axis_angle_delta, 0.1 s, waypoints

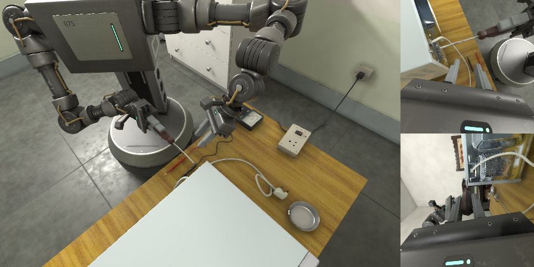R 419 236 254, 70 71 0, 11 -11 -99, 22. L 454 367 267, 21 -60 -77, -97 -24 -8, 35. Camera 821 406 801, -58 -6 -81, -3 100 -6

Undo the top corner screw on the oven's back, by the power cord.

right position: 0.0 0.0 0.0; rotation: 0.70 0.72 0.00 27.4; gripper: 1.2
left position: 0.0 0.0 0.0; rotation: 0.62 -0.15 -0.77 0.6
